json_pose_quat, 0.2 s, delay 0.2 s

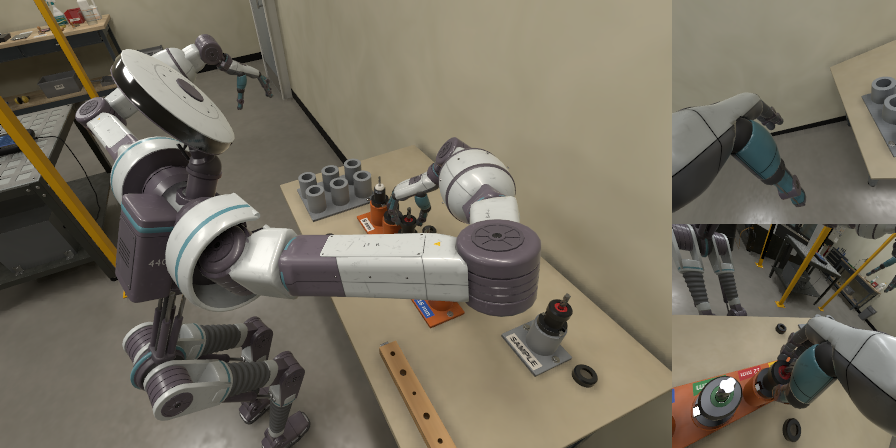R 603 -231 164, 0 -2 -100, -42 91 -1, 40, tips 20 26 153, 34 87 154, 9 87 154. L 603 587 330, 0 0 -100, -100 0 0, 119, tips 22 14 152, 30 -130 154, 6 -130 154. Camera -47 -740 916, 44 59 -68, 74 -66 -10
{"right": {"position": [0.603, -0.231, 0.164], "rotation": [0.003, 0.214, -0.977, 0.008], "gripper": 0.040, "thumb": [0.020, 0.026, 0.153], "index": [0.034, 0.087, 0.154], "middle": [0.009, 0.087, 0.154]}, "left": {"position": [0.603, 0.587, 0.330], "rotation": [0.000, 0.707, -0.707, 0.001], "gripper": 0.119, "thumb": [0.022, 0.014, 0.152], "index": [0.030, -0.130, 0.154], "middle": [0.006, -0.130, 0.154]}}

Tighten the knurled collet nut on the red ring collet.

{"right": {"position": [0.600, -0.231, 0.164], "rotation": [-0.004, -0.132, -0.991, 0.000], "gripper": 0.026, "thumb": [0.025, 0.058, 0.145], "index": [0.032, 0.071, 0.150], "middle": [0.008, 0.073, 0.149]}, "left": {"rotation": [0.000, 0.707, -0.707, 0.000]}}
